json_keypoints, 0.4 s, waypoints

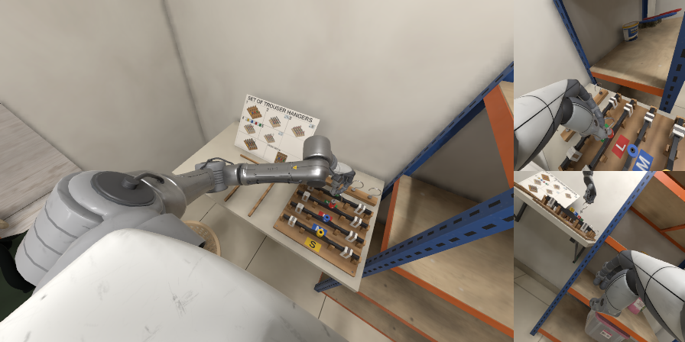R 98 -330 811, 49 5 -87, 87 7 50, 26, tips 15 30 134, 25 71 135, 6 72 136, -11 72 131. L 571 -24 1042, -14 -23 -96, -85 53 0, 0, tips 19 -44 123, 20 -56 124, 7 -49 68, -11 -47 61. Base. Head 33 51. Camera 117 40 1593, 53 35 -78, 55 -84 0
{"right": {"points": [39.0, -335.6, 915.7, 78.4, -331.5, 800.2, 117.9, -328.3, 822.8], "thumb": [15.1, 29.6, 134.1], "index": [25.1, 71.2, 135.3], "middle": [6.5, 71.6, 135.5], "ring": [-11.1, 72.1, 131.2]}, "left": {"points": [588.2, 3.5, 1157.2, 562.9, -18.9, 1041.6, 579.8, -29.5, 1041.7], "thumb": [18.6, -44.3, 122.5], "index": [19.5, -56.2, 123.5], "middle": [7.2, -48.8, 68.0], "ring": [-11.0, -46.7, 60.6]}, "base": [0.0, 0.0, 0.000], "head": [0.577, 0.888]}

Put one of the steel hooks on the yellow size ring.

{"right": {"points": [38.8, -335.6, 915.7, 78.3, -331.5, 800.1, 117.8, -328.3, 822.8], "thumb": [15.3, 30.1, 134.2]}, "left": {"points": [502.2, -4.4, 1156.6, 470.8, -19.3, 1041.3, 484.0, -34.3, 1041.4], "thumb": [19.6, -56.2, 117.3], "index": [21.3, -45.4, 117.6], "ring": [-11.0, -46.8, 60.5]}, "base": [-0.1, 0.0, 0.000]}
